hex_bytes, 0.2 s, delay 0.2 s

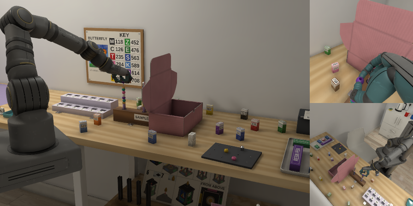R -135 327 1429, 11 85 52, 98 1 -22, 3, tips 15 27 90, 15 48 92, 6 37 53. Base. Camera 498, 0 28 96, 100 1 0

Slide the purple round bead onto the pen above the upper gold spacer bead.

7F17FF82A800800800FFF800800800800800800800800800800800800
